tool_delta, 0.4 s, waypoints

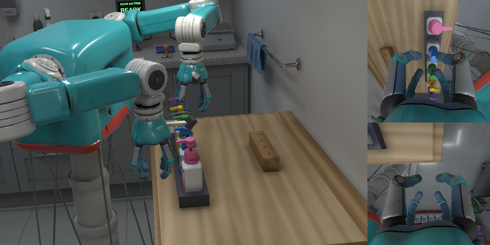R -88 489 918, 1 100 0, -66 1 -75, 41, tips 0 -27 123, 28 0 123, 0 27 123, -28 0 123. L 6 458 1223, 0 100 -1, -63 0 -78, 41, tips 0 27 123, 27 0 123, 0 -27 123, -27 0 123. Base. Camera 730, -2 38 92, 100 5 0

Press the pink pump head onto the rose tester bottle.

R500500500500500500501i500500500m500500500r500500499 L432364492500499500501t500499500i500500500m500499500r499500500 B500500500
